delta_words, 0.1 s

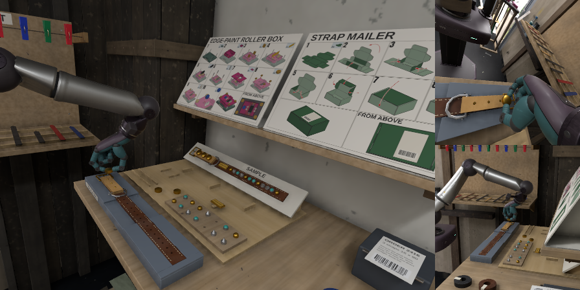R -314 343 726, 0 100 0, -99 0 -14, 8, tips 18 30 106, 19 63 108, 7 45 63, -10 43 56, -22 42 50. Base. Camera 402, 2 30 95, 100 -8 0

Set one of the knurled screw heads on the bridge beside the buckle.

R left 7 down 3 near 2 ccw 5 close 8t501507496i501491496m500500500r500500500l501499501 B500500500
